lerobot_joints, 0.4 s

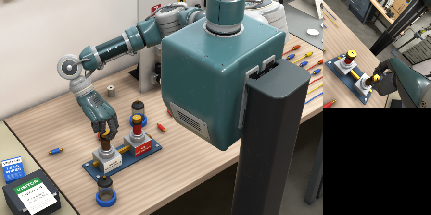R joints 68 10 -96 70 -77 95 55, 423 38 139, -1 1 -100, -99 -11 1, 17, tips 17 32 123, 24 61 124, 7 66 125, -10 40 61, -21 40 55. Torso joints 859. Base. Camera -480 708 1136, 55 -55 -63, -71 -71 1
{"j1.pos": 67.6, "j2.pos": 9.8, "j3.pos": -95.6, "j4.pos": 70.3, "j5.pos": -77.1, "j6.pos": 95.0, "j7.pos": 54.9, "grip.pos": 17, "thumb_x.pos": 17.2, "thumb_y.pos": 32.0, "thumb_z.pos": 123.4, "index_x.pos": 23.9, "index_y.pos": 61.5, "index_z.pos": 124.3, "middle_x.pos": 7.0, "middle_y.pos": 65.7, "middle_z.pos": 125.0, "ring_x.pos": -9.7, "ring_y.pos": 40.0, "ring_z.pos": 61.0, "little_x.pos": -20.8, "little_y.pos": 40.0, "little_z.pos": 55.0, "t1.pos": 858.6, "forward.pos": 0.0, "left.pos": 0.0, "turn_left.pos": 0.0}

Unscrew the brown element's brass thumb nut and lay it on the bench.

{"j1.pos": 72.6, "j2.pos": 1.1, "j3.pos": -106.8, "j4.pos": 74.8, "j5.pos": -90.4, "j6.pos": 104.4, "j7.pos": 20.7, "grip.pos": 2, "thumb_x.pos": 18.1, "thumb_y.pos": 64.3, "thumb_z.pos": 107.9, "index_x.pos": 21.5, "index_y.pos": 47.6, "index_z.pos": 119.2, "middle_x.pos": 5.6, "middle_y.pos": 47.2, "middle_z.pos": 116.0, "ring_x.pos": -9.7, "ring_y.pos": 40.4, "ring_z.pos": 57.5, "little_x.pos": -21.0, "little_y.pos": 40.3, "little_z.pos": 52.5, "t1.pos": 858.6, "forward.pos": -0.1, "left.pos": 0.0, "turn_left.pos": 0.0}
